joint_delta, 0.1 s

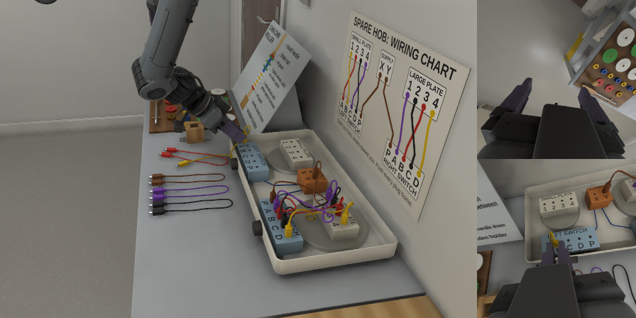R joints -6 71 -96 107 68 -31 70, 177 -443 101, 67 -21 -71, -30 -95 0, 11. L joints -38 7 -6 140 9 -102 0, 215 238 215, 0 0 -100, 0 -100 0, 94. Torso joints 785. Base. Camera -260 -1206 589, 42 73 -54, 87 -49 1

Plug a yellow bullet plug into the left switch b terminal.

R514499511481467498522489 B500500500
